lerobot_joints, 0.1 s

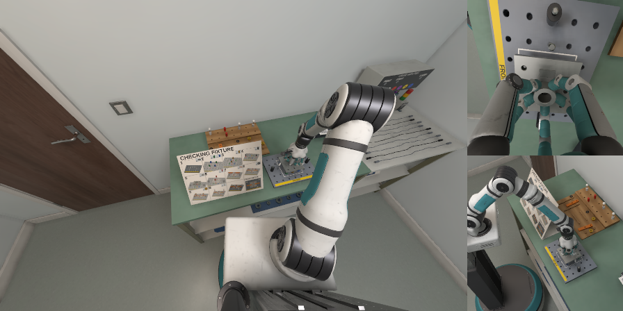R joints 19 38 107 -1 34 14, 543 -166 80, 0 0 -100, 84 -54 0, 31, tips 0 -23 145, 22 -7 145, 14 19 145, -15 19 145, -23 -8 146. Torso joints 774. Base. Camera 17 186 861, 59 0 -81, 0 -100 0
{"j1.pos": 18.9, "j2.pos": 38.2, "j3.pos": 107.4, "j4.pos": -0.5, "j5.pos": 34.4, "j6.pos": 14.0, "grip.pos": 20, "thumb_x.pos": 0.0, "thumb_y.pos": -23.4, "thumb_z.pos": 145.1, "index_x.pos": 21.8, "index_y.pos": -7.3, "index_z.pos": 144.9, "middle_x.pos": 13.6, "middle_y.pos": 18.8, "middle_z.pos": 145.4, "ring_x.pos": -14.5, "ring_y.pos": 19.3, "ring_z.pos": 145.0, "little_x.pos": -22.9, "little_y.pos": -7.8, "little_z.pos": 145.6, "t1.pos": 773.9, "forward.pos": 0.0, "left.pos": 0.0, "turn_left.pos": 0.0}

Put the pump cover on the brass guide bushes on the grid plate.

{"j1.pos": 18.9, "j2.pos": 38.7, "j3.pos": 107.3, "j4.pos": -0.5, "j5.pos": 33.9, "j6.pos": 14.0, "grip.pos": 10, "thumb_x.pos": 0.0, "thumb_y.pos": -1.3, "thumb_z.pos": 131.9, "index_x.pos": -8.1, "index_y.pos": 2.1, "index_z.pos": 123.9, "middle_x.pos": -6.2, "middle_y.pos": -8.1, "middle_z.pos": 122.5, "ring_x.pos": 4.8, "ring_y.pos": -6.3, "ring_z.pos": 124.1, "little_x.pos": 10.2, "little_y.pos": 3.2, "little_z.pos": 121.6, "t1.pos": 774.1, "forward.pos": 0.0, "left.pos": 0.0, "turn_left.pos": 0.0}
